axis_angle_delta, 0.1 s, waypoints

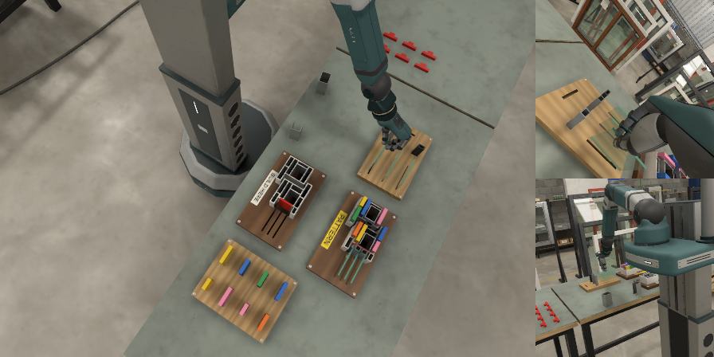R -9 -662 969, -10 0 -99, 2 -100 0, 0, tips 15 40 125, 21 54 125, 4 54 126. Base. Camera -614 -591 1960, 29 17 -94, 54 -84 2

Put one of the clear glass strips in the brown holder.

position: 0.9 0.9 5.7; rotation: 0.90 0.28 -0.34 0.1; thumb: 0.1 1.4 -0.5; index: -0.1 -0.8 -0.3; middle: 0.0 -0.6 -0.3
base: 0.1 0.0 0.0
